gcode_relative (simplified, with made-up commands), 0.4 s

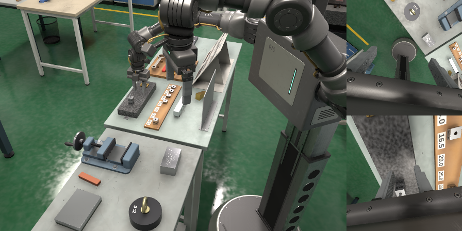R 498 -605 950, 1 1 -100, -79 62 0, 41. L 566 126 1443, 0 0 -100, 0 -100 0, 110. Base. Camera 824 780 1914, -27 -73 -63, -94 35 1

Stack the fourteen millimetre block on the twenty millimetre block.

T1 G91 G1 X-87.1 Y-11.8 Z-19.7 A-0.2 B0.0 C0.5 S40.8
T2 G91 G1 X-0.1 Y-0.3 Z0.1
